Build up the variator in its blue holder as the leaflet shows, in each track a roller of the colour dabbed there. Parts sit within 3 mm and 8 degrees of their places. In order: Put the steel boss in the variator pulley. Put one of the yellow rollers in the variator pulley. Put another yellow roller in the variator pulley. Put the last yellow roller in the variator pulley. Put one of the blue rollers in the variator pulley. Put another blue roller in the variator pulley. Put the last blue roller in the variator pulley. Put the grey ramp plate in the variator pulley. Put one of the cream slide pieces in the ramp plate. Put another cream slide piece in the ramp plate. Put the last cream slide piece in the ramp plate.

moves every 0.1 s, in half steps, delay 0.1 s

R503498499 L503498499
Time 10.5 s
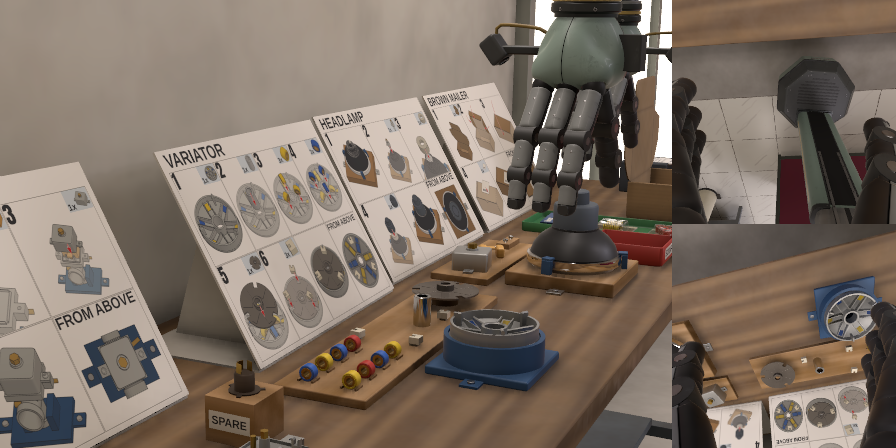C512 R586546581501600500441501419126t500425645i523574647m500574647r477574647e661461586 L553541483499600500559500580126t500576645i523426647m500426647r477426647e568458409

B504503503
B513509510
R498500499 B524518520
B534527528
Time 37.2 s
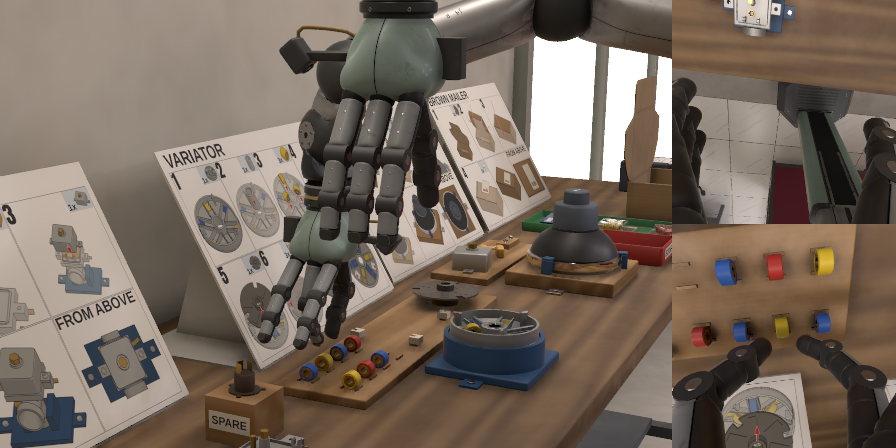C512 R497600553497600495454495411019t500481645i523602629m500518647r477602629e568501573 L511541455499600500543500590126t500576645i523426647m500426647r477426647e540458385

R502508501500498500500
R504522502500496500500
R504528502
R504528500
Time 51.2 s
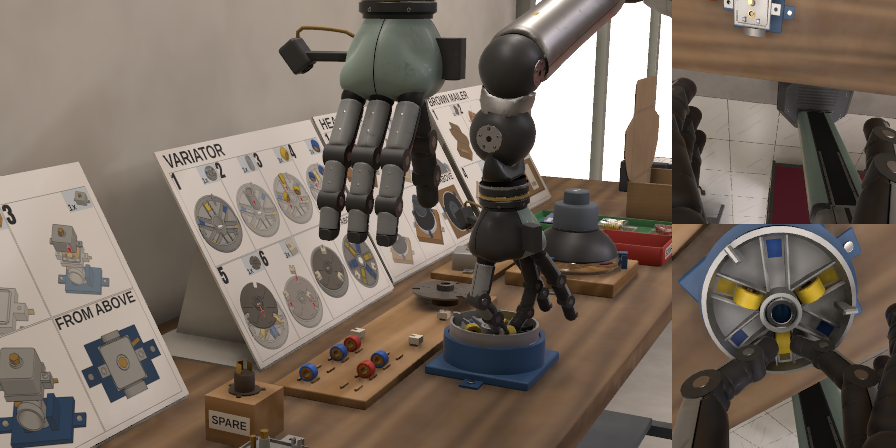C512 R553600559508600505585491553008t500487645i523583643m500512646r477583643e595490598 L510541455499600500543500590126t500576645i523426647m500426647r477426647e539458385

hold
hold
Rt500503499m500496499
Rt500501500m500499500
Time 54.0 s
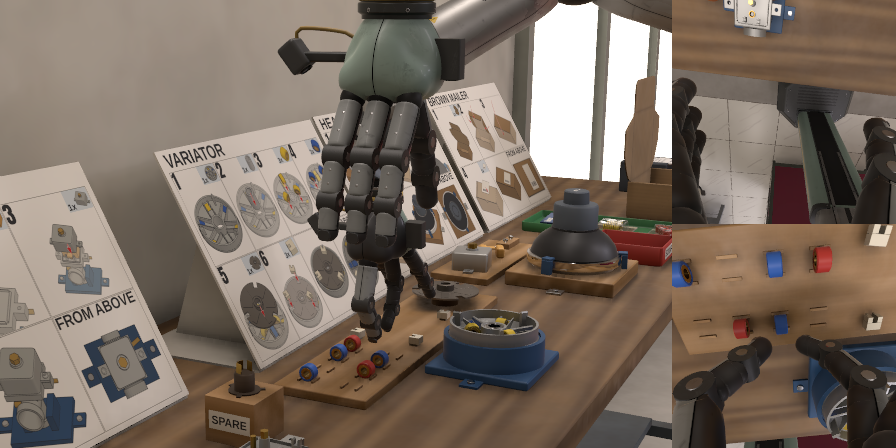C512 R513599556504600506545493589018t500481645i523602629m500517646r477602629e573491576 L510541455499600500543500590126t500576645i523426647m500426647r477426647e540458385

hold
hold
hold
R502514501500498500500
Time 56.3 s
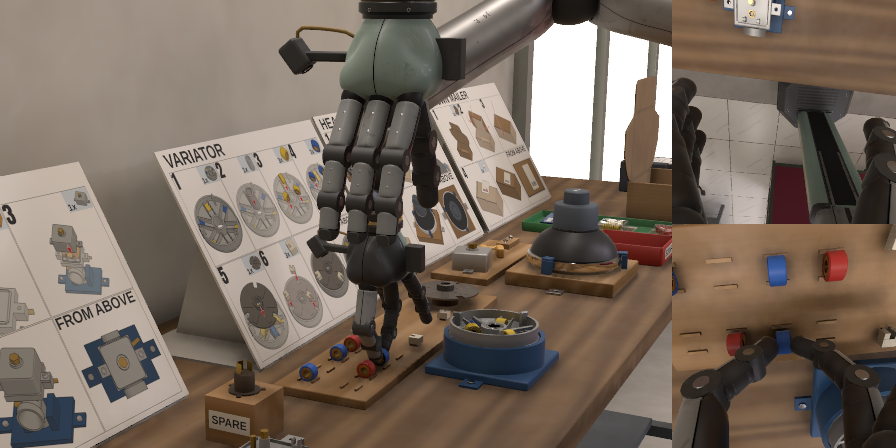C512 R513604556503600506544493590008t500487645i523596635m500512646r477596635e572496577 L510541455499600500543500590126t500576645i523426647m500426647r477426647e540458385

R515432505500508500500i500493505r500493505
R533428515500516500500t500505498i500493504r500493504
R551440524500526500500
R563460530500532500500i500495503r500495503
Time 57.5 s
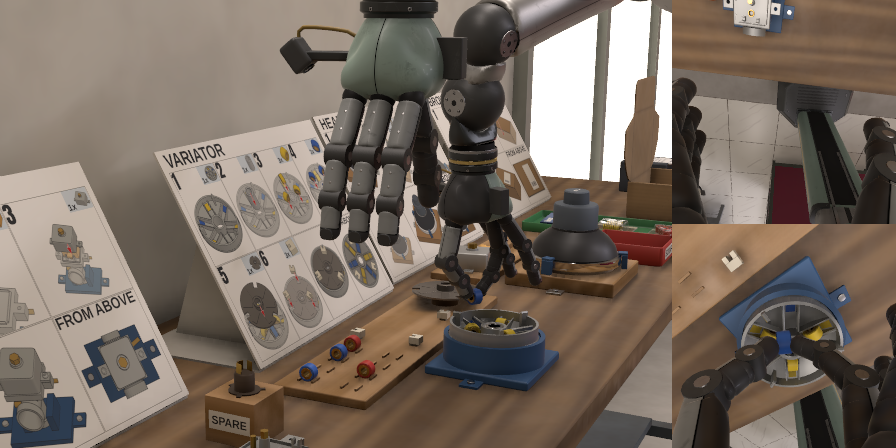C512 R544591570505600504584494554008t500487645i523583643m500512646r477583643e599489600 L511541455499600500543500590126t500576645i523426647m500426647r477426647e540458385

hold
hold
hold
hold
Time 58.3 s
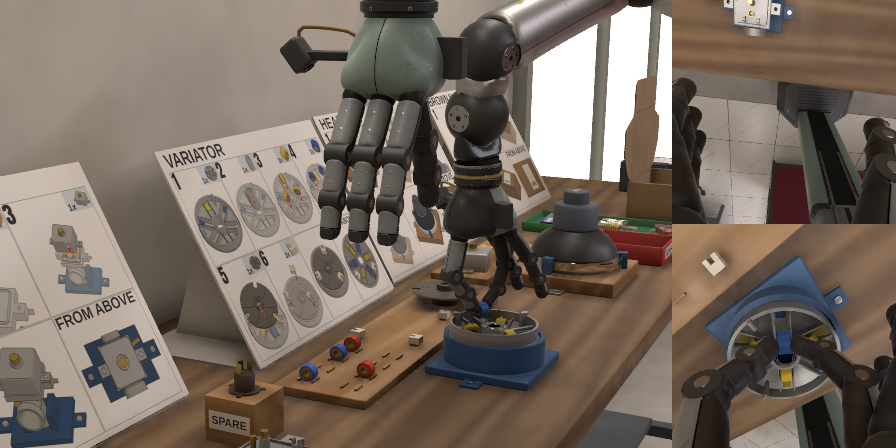C512 R546596571506600504585493552008t500487645i523583643m500512646r477583643e599492601 L510541455499600500543500590126t500576645i523426647m500426647r477426647e539458385

R503520499
R500512500
hold
R503500499
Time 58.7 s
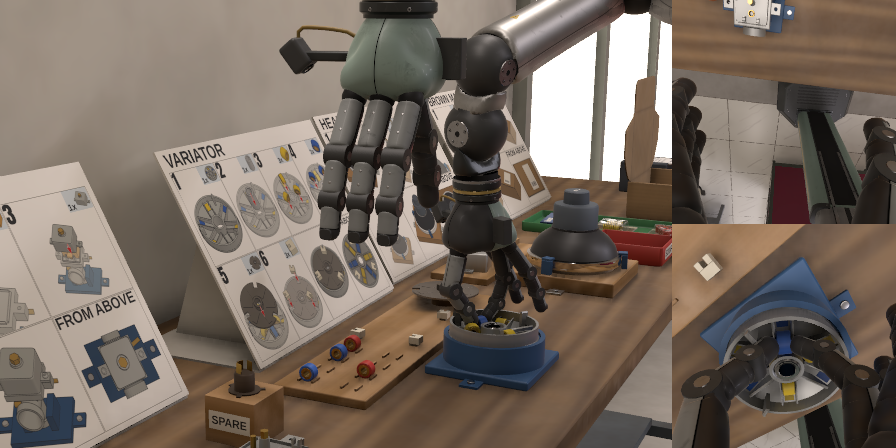C512 R545600571506600504585493552008t500487645i523583643m500512646r477583643e598494601 L510541455499600500543500590126t500576645i523426647m500426647r477426647e539458385

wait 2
Rt500504499m500494498
Rt500501499m500498499
Rt500499500m500501500
hold
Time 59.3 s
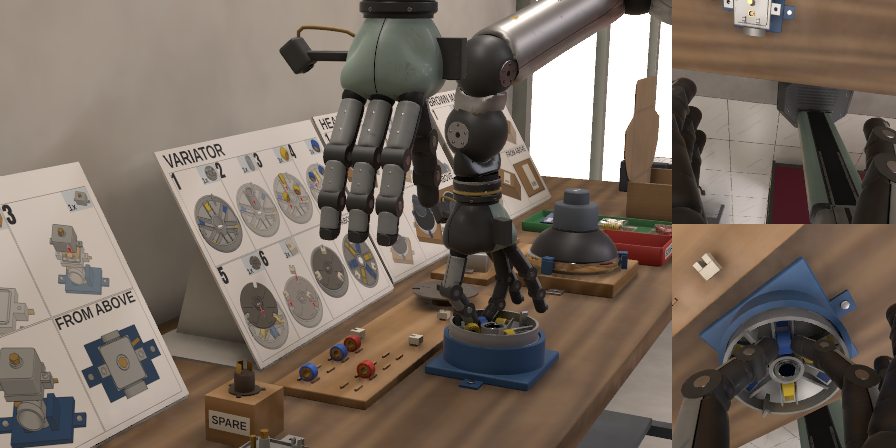C512 R546600570506600504585493552009t500486645i523583643m500513646r477583643e598494601 L510541455499600500543500590126t500576645i523426647m500426647r477426647e539458385

Rt500499500m500501500
Rt500499500
Rt500497500m500503500
Rt500497500
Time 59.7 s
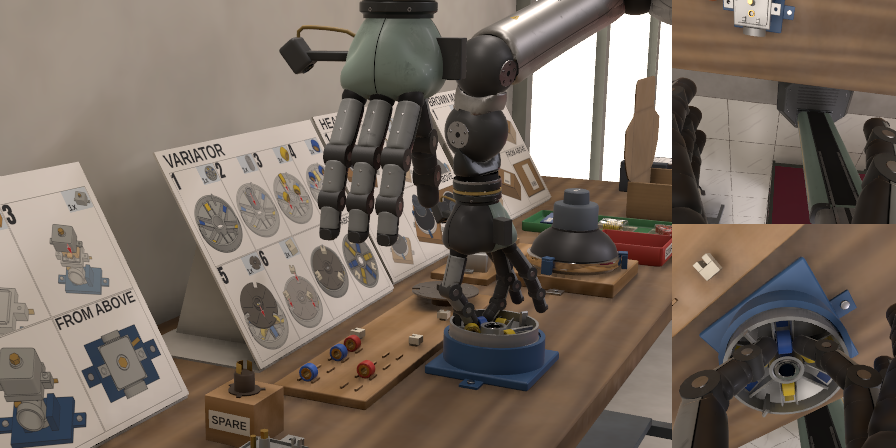C512 R546600570506600504585493552012t500485645i523583643m500514647r477583643e598494601 L510541455499600500543500590126t500576645i523426647m500426647r477426647e539458385

Rt500497500i500506497m500502500r500506497
Rt500497500
R501496498t500497500
R501484498t500497500
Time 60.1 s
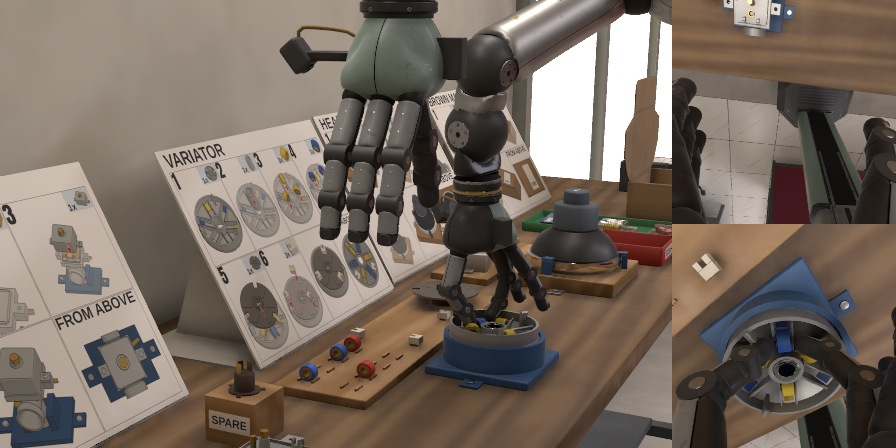C512 R546599571506600504585493552016t500483644i523588640m500517647r477588640e598494601 L511541455499600500543500590126t500576645i523426647m500426647r477426647e539458385

R496470498
R476464495500490500500
R450470490500478500500i500507495r500507495
R426482483500472500500t500501500i500509493r500509493
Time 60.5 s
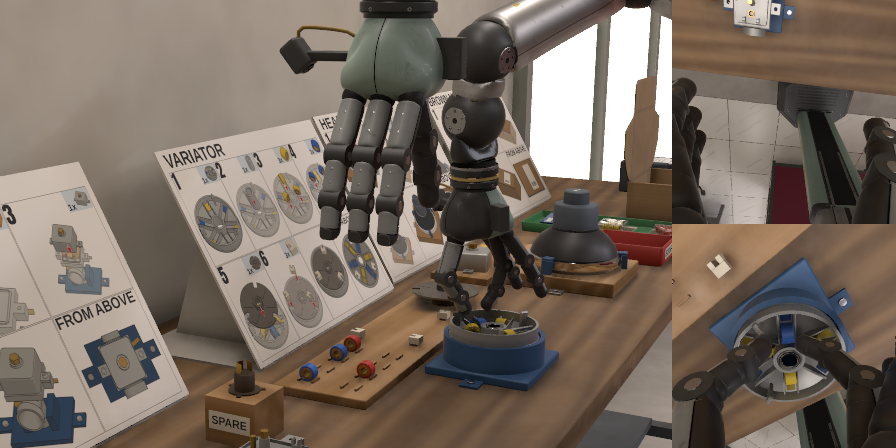C512 R543594570506600504584493554018t500481645i523589640m500517647r477589640e598491600 L511541455499600500543500590126t500576645i523426647m500426647r477426647e539458385

R414492482500468500500i500510492r500510492
R412496481500466500500i500508494r500508494
R414498482501466503500i500506496r500506496
R415502483501466503500
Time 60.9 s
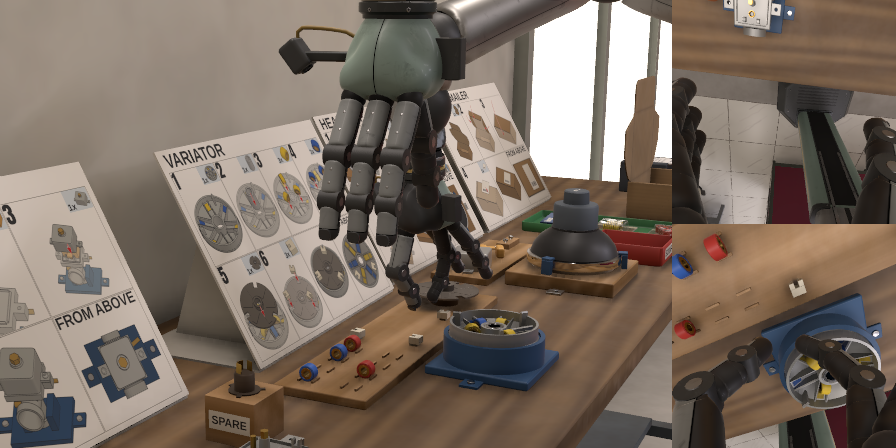C512 R523592566505600505566493575018t500482644i523601631m500517647r477601631e581490586 L510541455499600500543500590126t500576645i523426647m500426647r477426647e539458385

R415508483499466502500i500501499r500501499
R425520485499474502500t500499500
R439528489501482503500i500502498r500502498
R463528494502490501500
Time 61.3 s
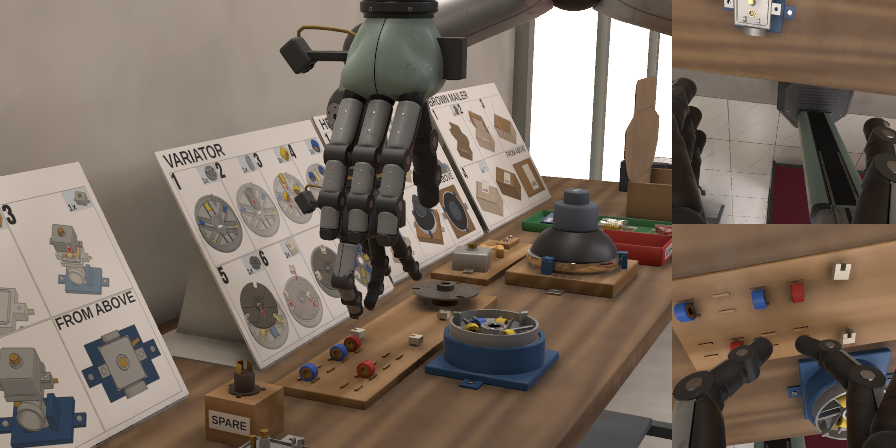C512 R507594563504600505550494587018t500482644i523601631m500517647r477601631e572493576 L510541455499600500543500590126t500576645i523426647m500426647r477426647e540458385

R482520496
R496510500501498503500
hold
hold
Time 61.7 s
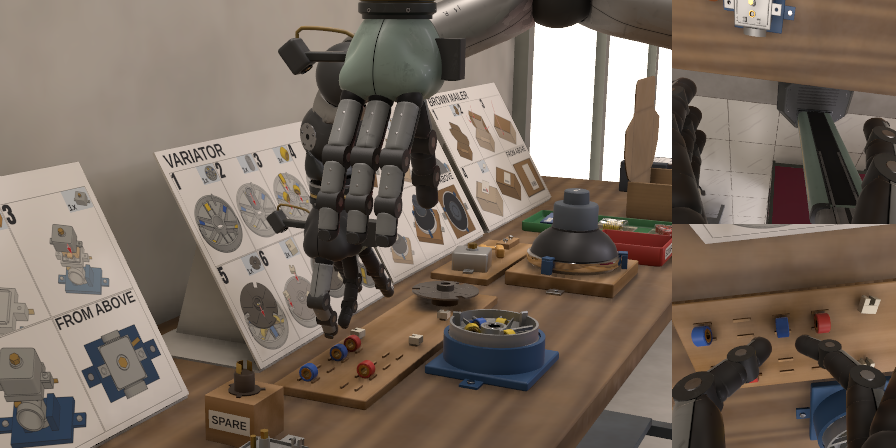C512 R501599562503600506545493589018t500481645i523601631m500517647r477601631e567497571 L510541455499600500543500590126t500576645i523426647m500426647r477426647e540458385

hold
R503514499
R503530499500498500500
R504532500
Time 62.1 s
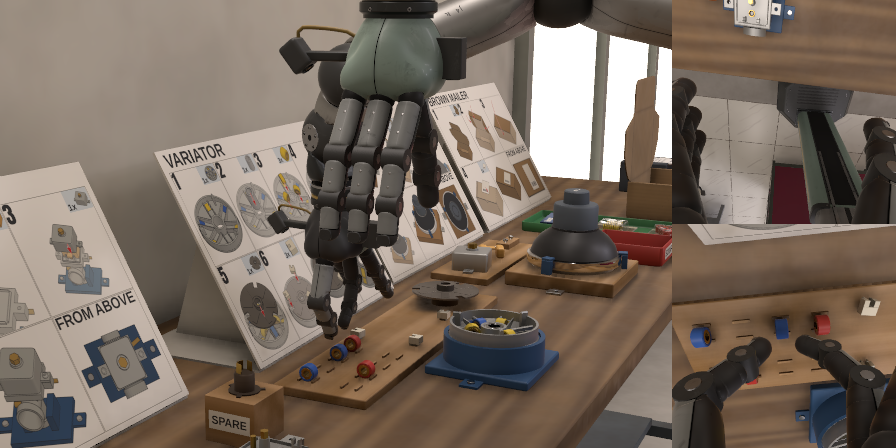C512 R501602562503600506545493589018t500481645i523601631m500517647r477601631e566499570 L510541455499600500543500590126t500576645i523426647m500426647r477426647e540458385

R504522502e494526499
R504512502e496522500
hold
hold
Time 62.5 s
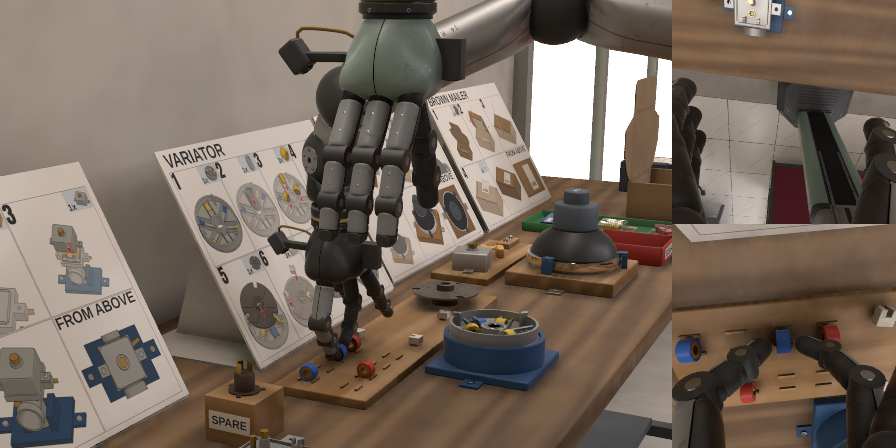C512 R501606562503600506544493589018t500481645i523601631m500517647r477601631e566503571 L510541455499600500543500590126t500576645i523426647m500426647r477426647e540458385

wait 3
R504500500
hold
R504498502
hold
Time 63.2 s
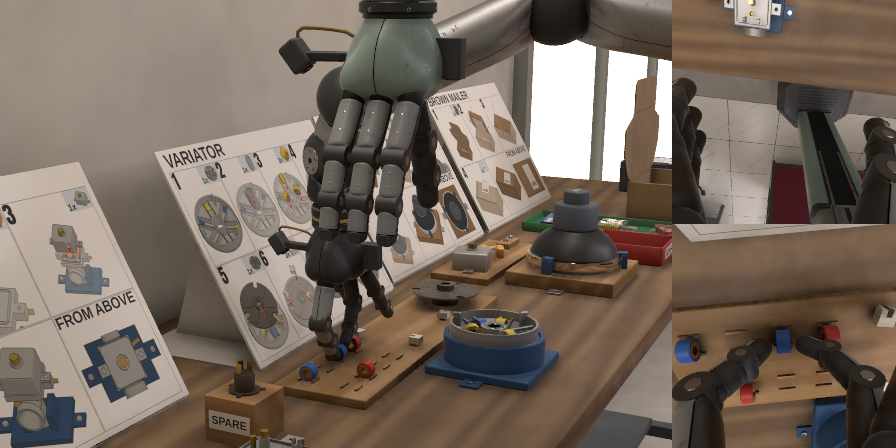C512 R501606562503600506544493589018t500481645i523601631m500517647r477601631e566503571 L510541455499600500543500590126t500576645i523426647m500426647r477426647e540458385

hold
Rt500501500i500502498m500498500r500502498
Rt500504500m500495500
Rm500495500
Rt500504500m500495500
Rt500504500m500495500
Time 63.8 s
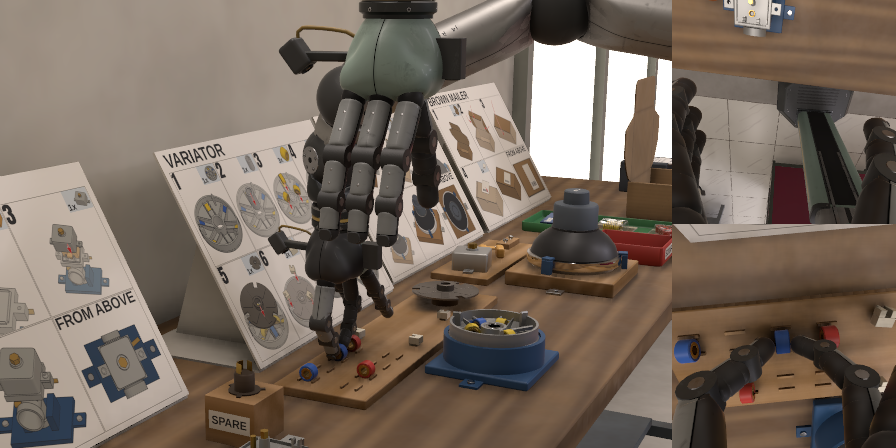C512 R501606562503600506544493589011t500484645i523600632m500512647r477600631e566503571 L510541455499600500543500590126t500576645i523426647m500426647r477426647e540458385

Rt500502501m500499500
Rt500502499i500502498m500495497r500502498
Rt500504498i500499501m500491496r500498501
R504496500i500496503r500496503
R504482500t500506498i500495504r500495504
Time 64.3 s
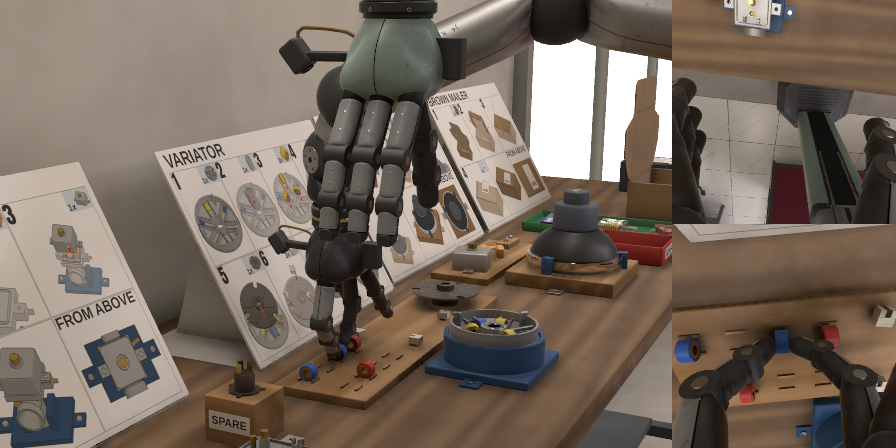C512 R501606562503600506544493589008t500485645i523599632m500511646r477599633e566503571 L510541455499600500543500590126t500576645i523426647m500426647r477426647e540458385

R504464500i500495504r500497502
R513442501500496500500i500494504
R528428502498492499500t500505498i500496503
R554432503498486499500
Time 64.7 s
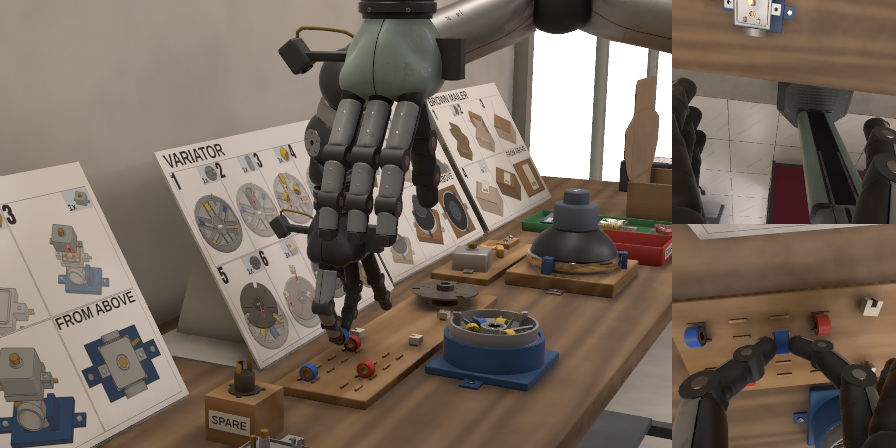C512 R502599562503600507543493590008t500485645i523593637m500511646r477590640e568498572 L510541455499600500543500590126t500576645i523426647m500426647r477426647e540458385

R580448504500480500500i500497502r500503498
R597470505500476500500i500499501
R602488508500476500500
R603496506499474497500
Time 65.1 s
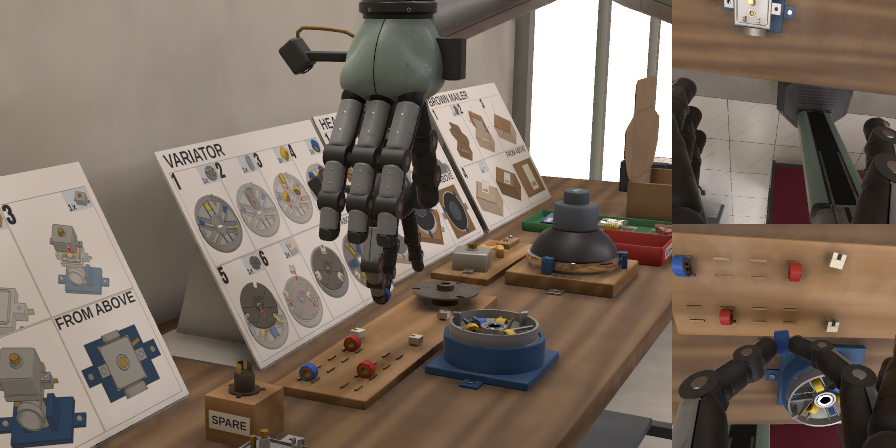C512 R517588563501600507530493595008t500485645i523590639m500511646r477589640e580487584 L510541455499600500543500590126t500576645i523426647m500426647r477426647e540458385

R603498506499472497500
R601502505501474498500
R599504504500476500500e562492538
R589510504500478500500
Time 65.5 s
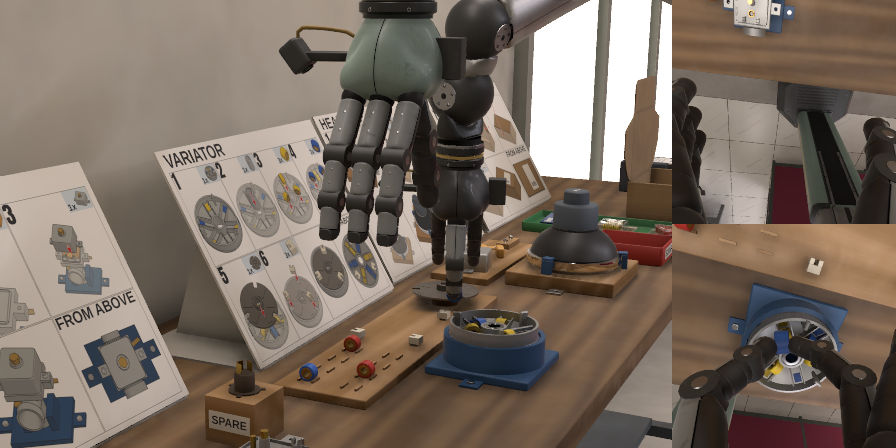C512 R542588564500600507508493599008t500485645i523591639m500511646r477590639e599484598 L510541455499600500543500590126t500576645i523426647m500426647r477426647e540458385

R573514503499484497500
R549518503499492497500
R528516502500496500500
R513510500
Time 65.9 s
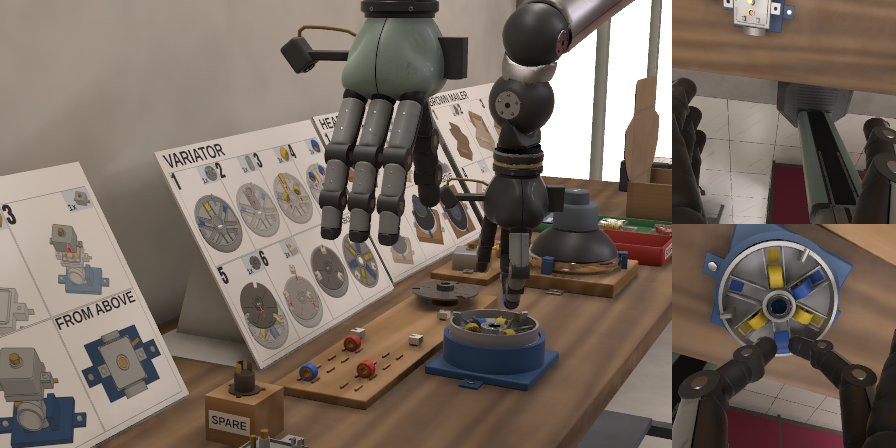C512 R555591565500600507498493600008t500485645i523591639m500511646r477590639e606486602 L511541455499600500543500590126t500576645i523426647m500426647r477426647e539458385

R505502498501500498500
hold
hold
hold
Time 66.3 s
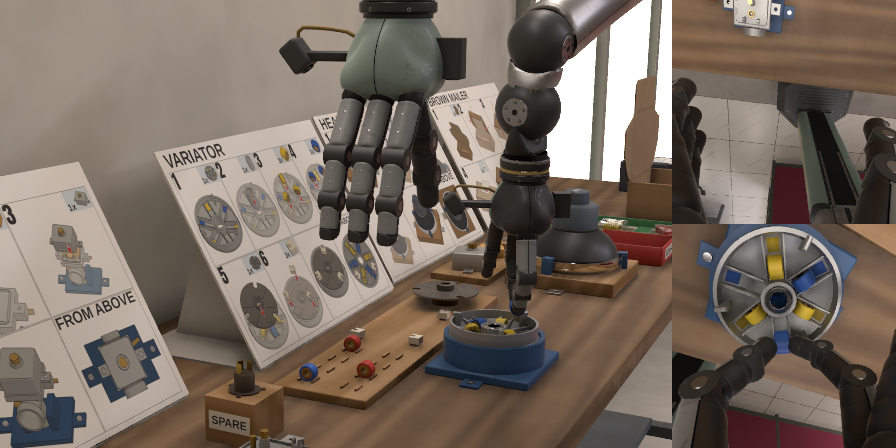C512 R556592565500600507497493600008t500485645i523591639m500511646r477590639e606486602 L510541455499600500543500590126t500576645i523426647m500426647r477426647e539458385

hold
R502512501
R501524503497498501500
R501528503
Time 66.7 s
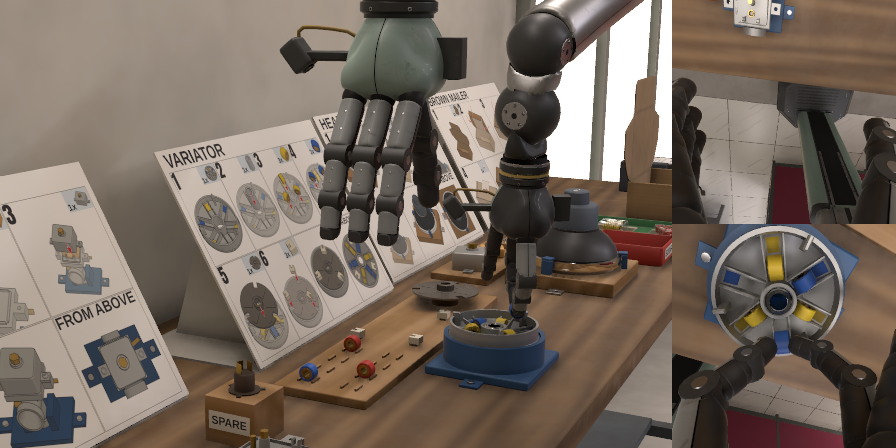C512 R556594565500600507497493600008t500485645i523591639m500511646r477590639e606486602 L511541455499600500543500590126t500576645i523426647m500426647r477426647e539458385

R502526501
R501520498
R501512498
hold
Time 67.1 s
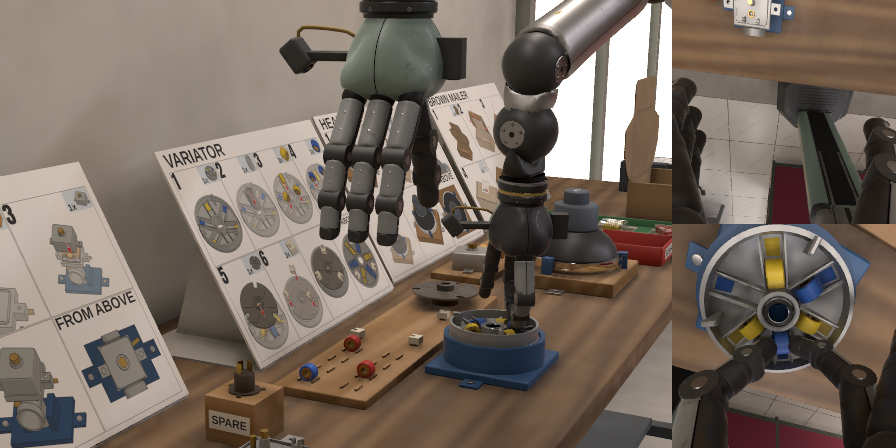C512 R556599565500600506496494600008t500485645i523591639m500511646r477590639e604490603 L510541455499600500543500590126t500576645i523426647m500426647r477426647e539458385

hold
hold
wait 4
Rt500503499m500496499r500501500
Rt500499500m500499500
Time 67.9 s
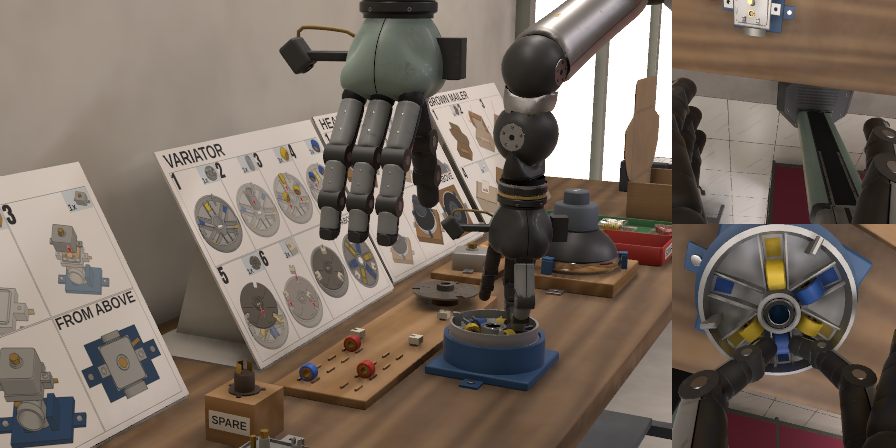C512 R556600565500600506496494600008t500485645i523591639m500511646r477590639e604491603 L510541455499600500543500590126t500576645i523426647m500426647r477426647e539458385

Rm500501500
Rt500499500r500500501
Rt500499500m500501500
Rt500499500
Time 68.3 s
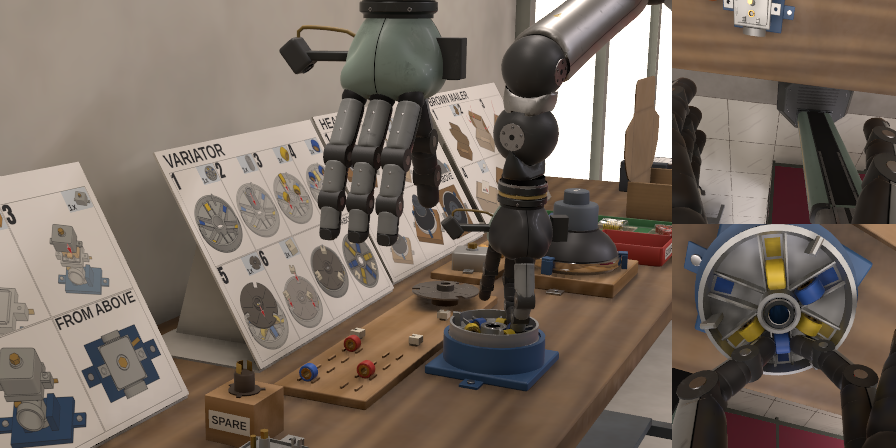C512 R556600565500600506496494600011t500484645i523591639m500512647r477591639e604491603 L510541455499600500543500590126t500576645i523426647m500426647r477426647e539458385

Rt500496500m500503500r500499500
R501500498
Rt500496500
Rt500496500
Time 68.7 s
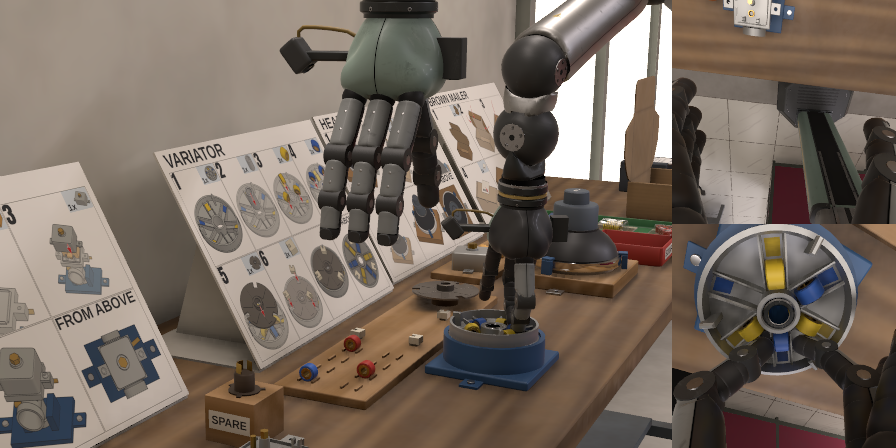C512 R556600565500600506496494600015t500483644i523591639m500515647r477586642e604491603 L511541455499600500543500590126t500576645i523426647m500426647r477426647e540458385

R501488498
R501470498t500496501r500505497
R484462492500504500500t500498501i500501499r500507496
R449468481500512500500t500501501i500507495m500502500r500509494
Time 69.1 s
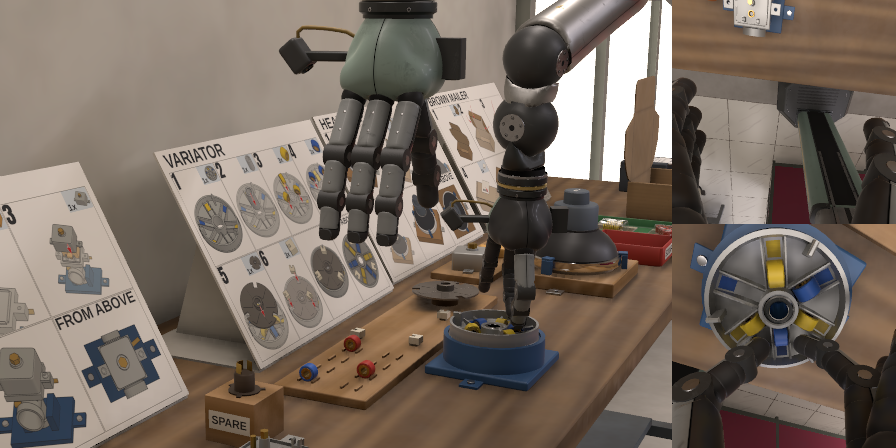C512 R556596565500600506497494600019t500479645i523590639m500515647r477587642e605489603 L510541455499600500543500590126t500576645i523426647m500426647r477426647e539458385

R419478471501520498500t500502500r500511492e429488454
R403490466501524498500i500508493e415494441
R395496464500524500500i500507494r500505496
R401498465499524502500r500504496
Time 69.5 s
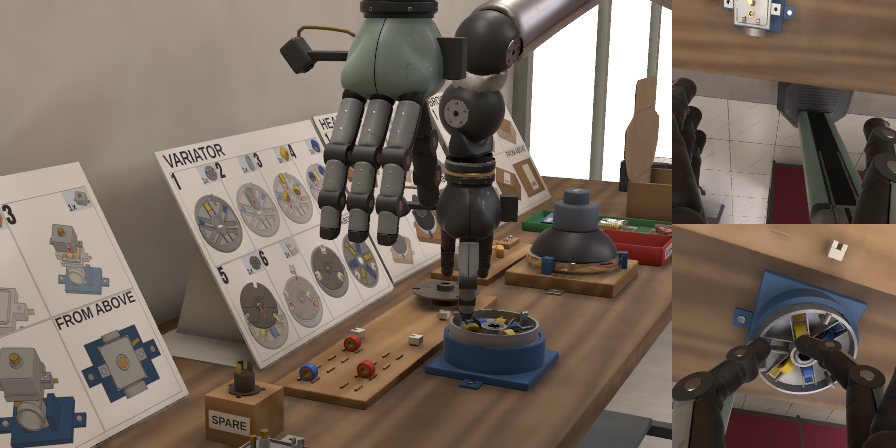C512 R537592559502600506512494599019t500480645i523598633m500517647r477597634e592486594 L510541455499600500543500590126t500576645i523426647m500426647r477426647e539458385

R401498465501526503500r500504496
R401498465502524501500
R399500466502524501500i500501499
R399502466501524503500r500504497
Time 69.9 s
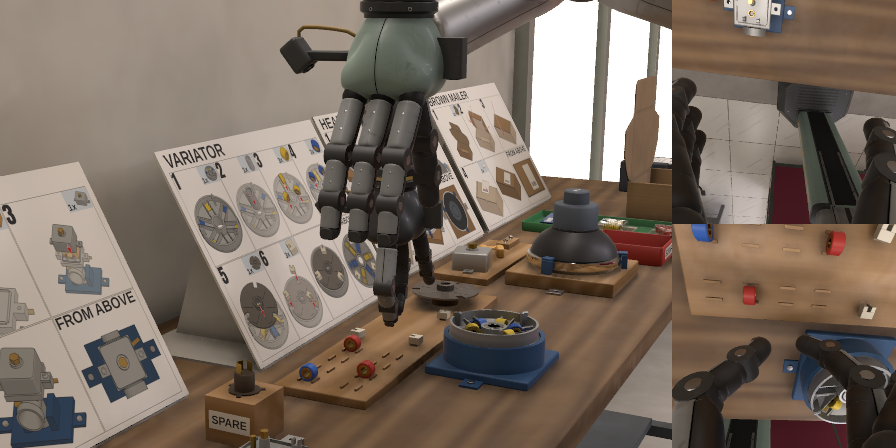C512 R514592551503600506530493595019t500480645i523602630m500517647r477597634e576490579 L511541455499600500543500590126t500576645i523426647m500426647r477426647e540458385

R408512470501522503500
R423524475501518503500
R442528482501512503500r500504496
R467526491
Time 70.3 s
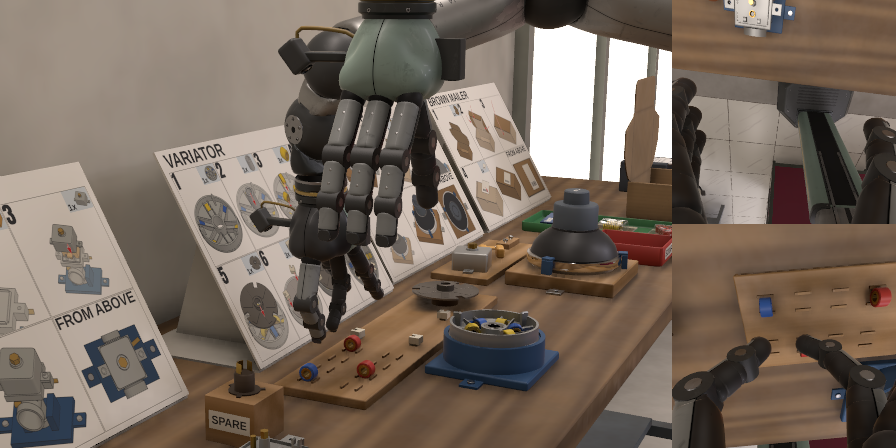C512 R494597545504600506545493589019t500480645i523603629m500517647r477600632e560500557 L510541455499600500543500590126t500576645i523426647m500426647r477426647e540458385

R486518496r500504497
R498508499r500503498
Rr500503497
hold
